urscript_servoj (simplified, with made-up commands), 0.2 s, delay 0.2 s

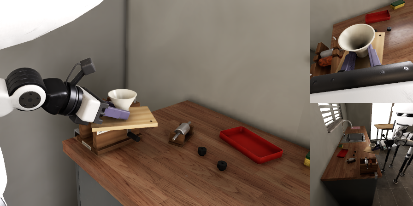R joints -92 85 82 138 103 35 -16, 700 13 968, 74 -53 -42, -59 -81 -2, 30. Torso joints 548. Base. Camera 102 -248 1261, 89 26 -38, 30 -95 5
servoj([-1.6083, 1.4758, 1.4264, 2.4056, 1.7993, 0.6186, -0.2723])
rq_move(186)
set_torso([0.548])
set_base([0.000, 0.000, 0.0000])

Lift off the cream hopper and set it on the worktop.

servoj([-1.4610, 1.3710, 1.6077, 2.3003, 1.5302, 0.5534, 0.2540])
rq_move(255)
set_torso([0.549])
